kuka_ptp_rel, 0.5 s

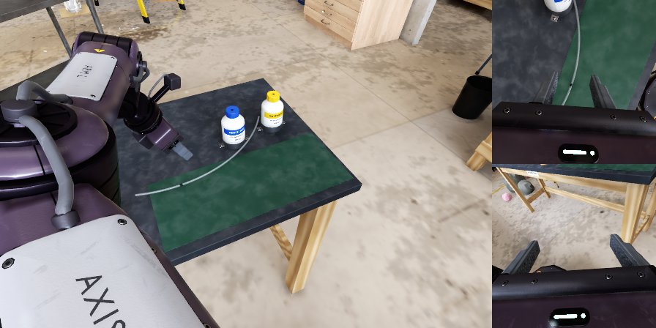R joints 41 50 -60 88 -55 33 -145, 455 -79 104, -9 90 -43, 98 0 -20, 110. L joints 87 67 -105 37 -58 32 -141, 541 647 141, 40 -16 -90, -49 -87 -7, 50. Torso joints 816. Camera 154 328 593, 63 25 -73, 36 -93 -1

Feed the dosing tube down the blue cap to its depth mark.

R: PTP_REL {A1 -0.13, A2 -0.01, A3 -0.07, A4 -0.19, A5 0.03, A6 0.06, A7 -0.26}
L: PTP_REL {A1 -0.48, A2 -0.06, A3 0.48, A4 -0.19, A5 0.01, A6 -0.08, A7 -0.16}
SET_torso({t1 -40.9})
